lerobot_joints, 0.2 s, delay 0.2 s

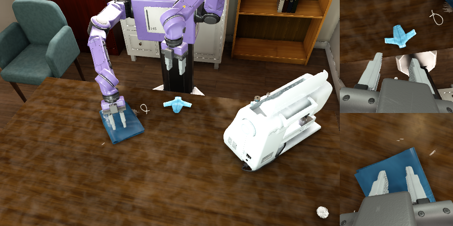R joints 100 6 60 43 -45 -67 23, 721 -61 61, 33 17 -93, 47 -88 0, 36. L joints 153 11 26 84 6 -91 31, 530 160 251, 0 0 -100, -34 -94 0, 52. Torso joints 585. Camera 1359 384 923, -64 -21 -74, -24 97 -7
{"right_j1.pos": 100.2, "right_j2.pos": 5.8, "right_j3.pos": 60.0, "right_j4.pos": 43.4, "right_j5.pos": -45.3, "right_j6.pos": -66.6, "right_j7.pos": 22.8, "right_grip.pos": 38, "left_j1.pos": 152.9, "left_j2.pos": 10.8, "left_j3.pos": 25.7, "left_j4.pos": 83.8, "left_j5.pos": 5.9, "left_j6.pos": -90.8, "left_j7.pos": 31.4, "left_grip.pos": 55, "t1.pos": 584.8}

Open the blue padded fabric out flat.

{"right_j1.pos": 99.5, "right_j2.pos": 2.9, "right_j3.pos": 58.9, "right_j4.pos": 42.2, "right_j5.pos": -48.7, "right_j6.pos": -57.9, "right_j7.pos": 23.5, "right_grip.pos": 38, "left_j1.pos": 152.8, "left_j2.pos": 10.9, "left_j3.pos": 25.7, "left_j4.pos": 83.8, "left_j5.pos": 5.9, "left_j6.pos": -90.8, "left_j7.pos": 31.4, "left_grip.pos": 55, "t1.pos": 584.8}
